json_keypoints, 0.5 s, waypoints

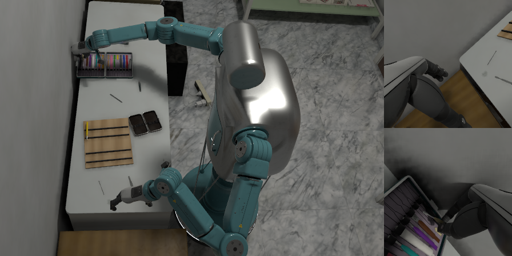R 689 -470 218, -4 -41 -91, 100 -9 0, 0, tips 15 38 125, 16 56 125, 7 44 72. L 464 322 334, 0 0 -100, -100 0 0, 96, tips 15 12 123, 21 -106 124, 4 -106 125. Base. Camera 471 874 1598, -15 -56 -82, -99 9 13
{"right": {"points": [693.1, -421.2, 327.4, 678.8, -469.5, 218.0, 698.7, -471.4, 218.0], "thumb": [14.7, 37.9, 124.9], "index": [16.0, 56.4, 125.3], "middle": [6.5, 44.0, 71.8]}, "left": {"points": [463.9, 321.9, 453.7, 406.2, 322.0, 333.6, 522.2, 322.0, 333.9], "thumb": [15.1, 12.0, 123.1], "index": [21.2, -105.7, 124.2], "middle": [4.1, -106.2, 125.3]}, "base": [0.0, 0.0, 0.000]}

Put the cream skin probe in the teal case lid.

{"right": {"points": [693.5, -419.1, 313.6, 678.9, -468.0, 204.6, 698.8, -469.8, 204.5], "thumb": [14.9, 40.4, 124.2], "index": [15.8, 53.8, 124.7], "middle": [6.5, 43.9, 71.6]}, "left": {"points": [464.4, 321.8, 453.6, 406.7, 321.9, 333.5, 522.7, 321.9, 333.7]}, "base": [0.0, -0.1, 0.000]}
